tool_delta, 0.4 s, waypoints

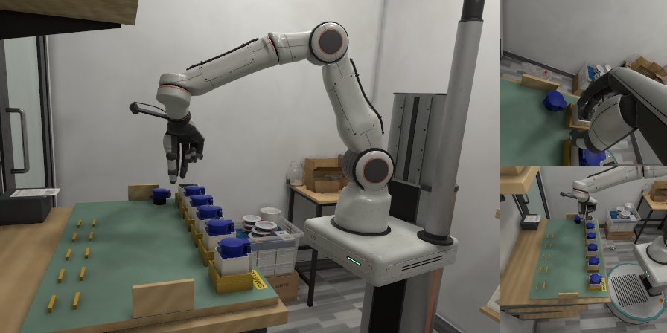R -219 249 1065, -2 100 1, 4 -1 100, 53, tips 21 30 177, 33 103 178, 9 104 178, -14 57 94, -30 55 84. Base. Camera 380, 1 19 98, 100 -5 0

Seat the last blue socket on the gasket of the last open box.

R557540526500497545500t500500500i500500500m500500500r500500500l500500500 B500500500
